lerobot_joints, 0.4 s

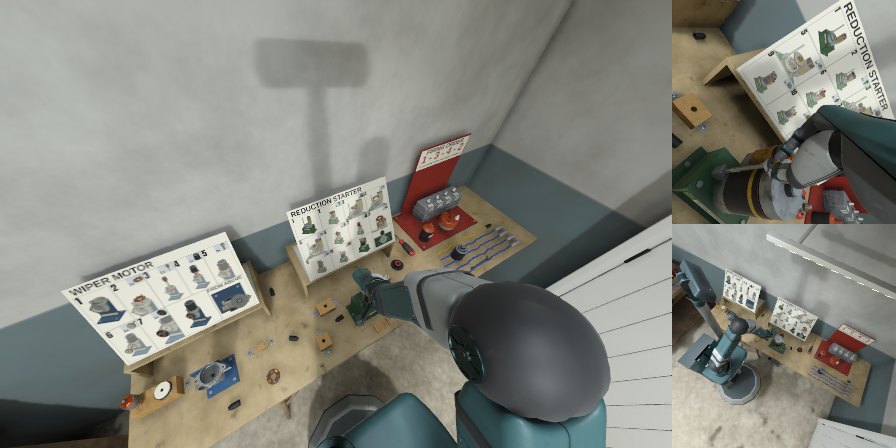R joints -72 34 125 -19 -25, 219 482 237, 27 2 -96, -2 100 1, 0, tips 15 37 125, 16 58 126, 6 44 64. Torso joints 834. Base. Head 62 50. Camera -24 241 961, 30 57 -77, 88 -47 0
{"j1.pos": -71.8, "j2.pos": 34.0, "j3.pos": 124.8, "j4.pos": -19.1, "j5.pos": -24.8, "grip.pos": 0, "thumb_x.pos": 15.0, "thumb_y.pos": 37.1, "thumb_z.pos": 124.7, "index_x.pos": 15.8, "index_y.pos": 57.5, "index_z.pos": 125.6, "middle_x.pos": 6.3, "middle_y.pos": 44.0, "middle_z.pos": 64.4, "t1.pos": 833.6, "forward.pos": 0.0, "left.pos": 0.0, "turn_left.pos": 0.0, "pan.pos": 61.9, "tilt.pos": 49.9}

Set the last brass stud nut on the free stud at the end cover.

{"j1.pos": -71.8, "j2.pos": 34.8, "j3.pos": 124.6, "j4.pos": -19.8, "j5.pos": -24.7, "grip.pos": 0, "thumb_x.pos": 16.0, "thumb_y.pos": 44.9, "thumb_z.pos": 122.6, "index_x.pos": 16.9, "index_y.pos": 50.0, "index_z.pos": 123.3, "middle_x.pos": 6.3, "middle_y.pos": 44.0, "middle_z.pos": 64.2, "t1.pos": 833.6, "forward.pos": 0.0, "left.pos": 0.0, "turn_left.pos": 0.0, "pan.pos": 61.9, "tilt.pos": 49.9}
